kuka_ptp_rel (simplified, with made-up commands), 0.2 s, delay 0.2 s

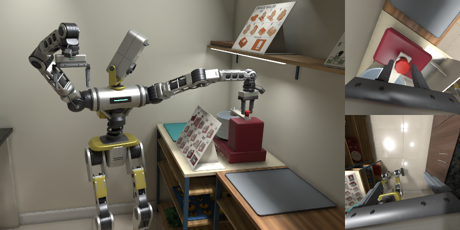R joints -22 147 46 69 -42 112 -156, 402 -280 518, 0 0 -100, 0 -100 0, 110. L joints 121 31 97 51 56 90 -74, 333 671 294, 1 0 -100, 9 -100 0, 47. Torso joints 416. Base. Camera 1676 -452 749, -87 42 -27, 43 90 2

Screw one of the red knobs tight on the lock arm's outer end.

R: PTP_REL {A1 0.00, A2 -0.05, A3 -0.01, A4 0.00, A5 -0.02, A6 0.00, A7 -0.04}
L: PTP_REL {A1 -1.64, A2 -0.22, A3 -2.37, A4 0.17, A5 3.13, A6 1.35, A7 24.95}
